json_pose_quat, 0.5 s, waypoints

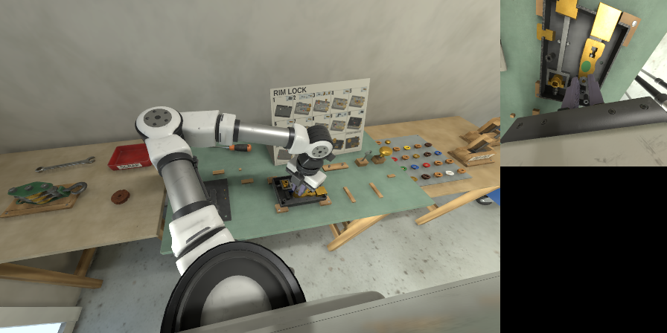R 528 -235 45, 0 -1 -100, -87 -50 0, 17. Base. Head -10 50. Camera 246 -13 548, 63 -11 -76, -17 -99 0
{"arm": {"position": [0.528, -0.235, 0.045], "rotation": [0.004, 0.866, -0.499, 0.003], "gripper": 0.017}, "base": [0.000, 0.000, 0.000], "head": [-0.173, 0.871]}

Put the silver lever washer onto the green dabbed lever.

{"arm": {"position": [0.529, -0.235, 0.036], "gripper": 0.000}, "head": [-0.174, 0.871]}
